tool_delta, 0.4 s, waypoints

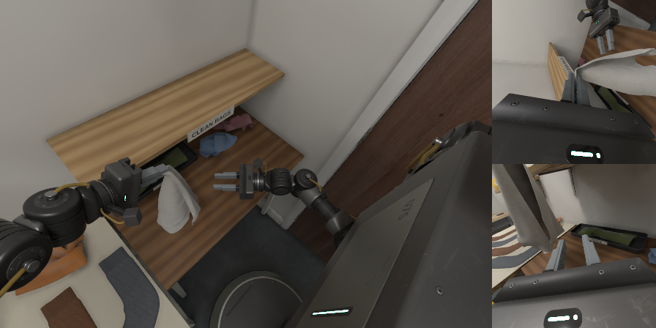R -6 682 390, -99 14 1, 1 -1 100, 31. L -136 478 291, 58 39 72, -24 92 -31, 2. Camera 868, 11 82 56, 99 -13 0

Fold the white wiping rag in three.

R500500500 L501500499496503512498
